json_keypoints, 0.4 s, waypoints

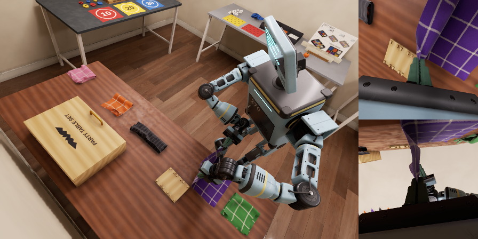R 365 103 106, 86 50 -11, -52 84 -15, 2. L 583 234 120, 18 -30 -94, -61 71 -35, 2. Base. Camera 974 504 1005, -35 -54 -76, -92 33 19
{"right": {"points": [262.6, 42.8, 118.9, 371.0, 94.1, 107.5, 359.7, 112.5, 104.1]}, "left": {"points": [562.0, 270.7, 231.9, 576.5, 241.8, 115.8, 589.9, 226.4, 123.3]}, "base": [0.0, 0.0, 0.000]}

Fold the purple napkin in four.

{"right": {"points": [258.2, 51.4, 115.4, 366.4, 103.2, 104.3, 354.7, 121.6, 98.5]}, "left": {"points": [557.1, 287.9, 223.7, 576.0, 252.6, 110.1, 587.7, 238.6, 118.2]}}
